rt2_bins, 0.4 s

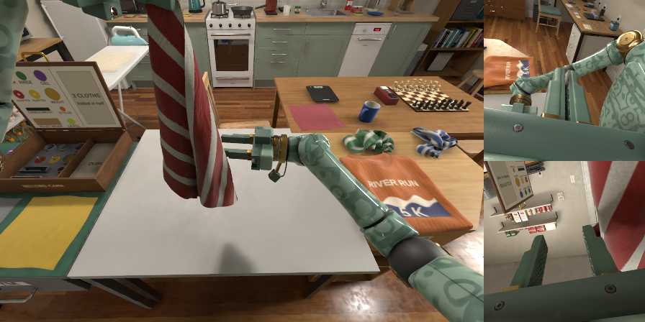R 510 45 1071, 13 99 -3, -99 13 1, 42. L 443 90 1366, -24 -94 -22, -97 25 -2, 2. Base. Head 0 46. Camera 140 0 1396, 70 0 -72, 0 -100 0

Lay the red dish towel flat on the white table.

0 126 150 128 129 128 127 158 128 128 128 128 128 128 255 128 128 128 128 128
